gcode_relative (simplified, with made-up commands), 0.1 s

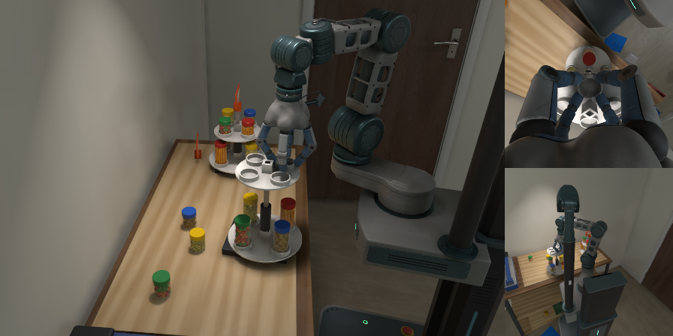R 370 127 256, 0 2 -100, -7 100 2, 41, tips 0 -28 156, 31 0 157, 0 32 157, -29 0 156. Base. Camera 200 1084 806, 22 -83 -51, -96 -26 2

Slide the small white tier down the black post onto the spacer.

G91 G1 X0.0 Y0.1 Z-2.0 A0.0 B0.0 C0.0 S26.0
